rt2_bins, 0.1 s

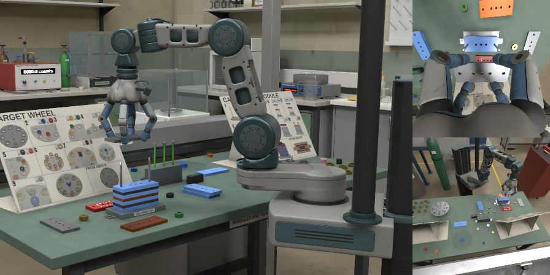R 590 50 1073, 0 0 -100, 97 25 0, 70, tips 0 -45 157, 45 0 157, 0 44 157, -44 0 157. Base. Camera -111 1550 1342, 30 -94 -16, -95 -30 1

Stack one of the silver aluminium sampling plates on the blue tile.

0 123 131 123 128 128 128 168 128 128 128 128 128 129 128 128 128 128 128 128 128 128 128
